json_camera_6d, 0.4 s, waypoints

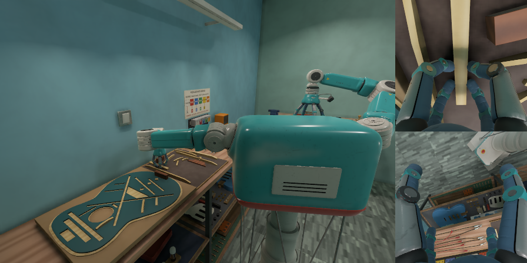R 595 -74 977, 1 96 28, -99 -3 14, 126, tips 0 -73 123, 72 0 123, 0 72 123, -72 0 123. L -238 216 1169, 2 96 28, -15 -27 95, 29, tips 0 20 124, 21 0 124, 0 -22 123, -21 0 123. Base. Camera 556, -2 -96 -28
{"right": {"position": [0.595, -0.074, 0.977], "rotation": [-0.143, 0.275, -0.951, -0.990, -0.026, 0.142], "gripper": 0.126, "thumb": [0.000, -0.073, 0.123], "index": [0.072, 0.000, 0.123], "middle": [0.000, 0.072, 0.123], "ring": [-0.072, 0.000, 0.123]}, "left": {"position": [-0.238, 0.216, 1.169], "rotation": [-0.989, 0.059, -0.134, -0.146, -0.271, 0.952], "gripper": 0.029, "thumb": [0.000, 0.020, 0.124], "index": [0.021, 0.000, 0.124], "middle": [0.000, -0.022, 0.123], "ring": [-0.021, 0.000, 0.123]}, "base": [0.000, 0.000, 0.000]}

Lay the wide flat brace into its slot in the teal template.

{"right": {"position": [0.595, -0.074, 0.977], "rotation": [-0.143, 0.275, -0.951, -0.990, -0.026, 0.142], "gripper": 0.126, "thumb": [0.000, -0.073, 0.123], "index": [0.072, 0.000, 0.123], "middle": [0.000, 0.072, 0.123], "ring": [-0.072, 0.000, 0.123]}, "left": {"position": [-0.237, 0.213, 1.167], "rotation": [-0.989, 0.059, -0.135, -0.146, -0.270, 0.952], "gripper": 0.011, "thumb": [0.000, 0.013, 0.122], "index": [0.015, 0.000, 0.122], "middle": [0.000, -0.016, 0.122], "ring": [-0.017, 0.000, 0.122]}, "base": [0.000, 0.000, -0.001]}
